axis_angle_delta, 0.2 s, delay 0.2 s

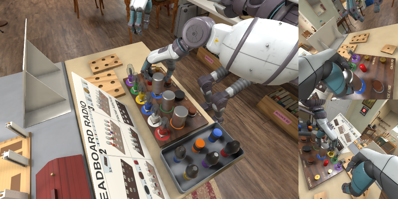R 725 -58 238, 0 0 -100, 76 65 0, 41, tips 22 27 153, 30 88 154, 6 89 154. L 725 179 134, -1 0 -100, -84 54 1, 44, tips 22 -26 153, 30 -90 155, 6 -91 154. Camera 921 612 562, -21 -59 -78, -95 33 1

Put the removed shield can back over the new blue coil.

right position: 0.0 0.0 0.1; gripper: 4.1; thumb: 0.0 -0.1 0.0; index: 0.0 0.0 0.0; middle: 0.0 0.1 0.0
left position: -0.1 0.0 -0.6; rotation: -0.39 -0.92 -0.01 0.3; gripper: 3.0; thumb: 0.3 -2.6 -0.6; index: -0.1 1.8 -0.4; middle: 0.0 1.0 -0.3
